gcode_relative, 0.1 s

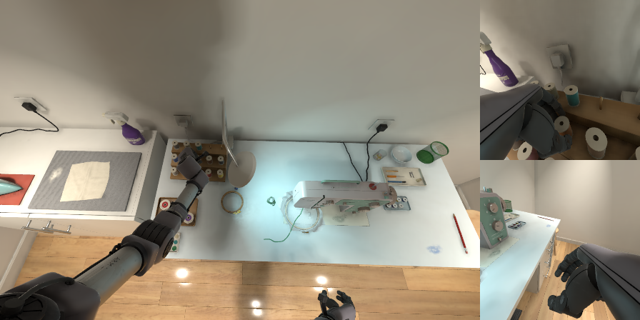R 250 -313 889, 40 11 -91, 23 -97 -1, 33, tips 15 22 124, 23 71 126, 5 70 125, -11 40 66, -27 38 59. L 571 395 842, 31 -15 -94, -43 -90 0, 33, tips 15 -23 124, 23 -71 126, 5 -71 125, -11 -40 66, -27 -38 60. Base. Head 22 63. Camera 218 24 1737, 42 17 -89, 38 -93 0

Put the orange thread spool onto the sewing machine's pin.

T2 G91 G1 X0.0 Y0.0 Z0.0 A0.0 B0.0 C0.0 S31.2
T2 M100 (index) 0.3 3.3 -1.0
T2 M100 (middle) 0.0 1.1 0.0
